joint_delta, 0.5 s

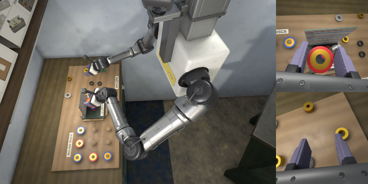R joints -2 26 -8 96 -10 -50 -132, 503 -407 944, 71 -33 -63, -42 -91 0, 50. L joints 54 16 -86 101 11 -65 -115, 515 -80 1082, 67 -37 -64, -49 -87 0, 53. Torso joints 562. Base. Camera 391 515 2068, -15 -49 -86, -95 30 -1

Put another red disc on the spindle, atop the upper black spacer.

R547521517383527551504500 L515429505435512493495494 B500500500
